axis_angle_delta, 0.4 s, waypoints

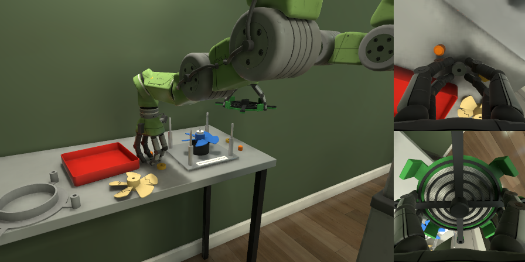R 556 -225 969, 0 0 -100, -76 -65 0, 126, tips 18 -81 142, 18 81 142, -18 82 142, -18 -81 141. L 555 206 838, 0 0 -100, -91 -42 0, 20, tips 18 18 146, 18 -18 147, -18 -18 147, -18 18 147. Base. Camera -171 519 1205, 78 -54 -32, -56 -83 2

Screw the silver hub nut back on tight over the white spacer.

right position: 0.0 0.0 0.1; thumb: -0.1 1.9 0.6; index: 0.2 -2.5 0.8; middle: 0.2 -2.4 0.8; ring: 0.2 2.1 0.7
left position: 0.0 0.0 -0.2; rotation: -0.28 -0.96 -0.03 0.1; gripper: 0.5; thumb: 0.0 -0.8 0.0; index: 0.0 0.8 0.0; middle: 0.0 0.8 0.0; ring: 0.0 -0.8 0.0
base: 0.0 0.0 0.0
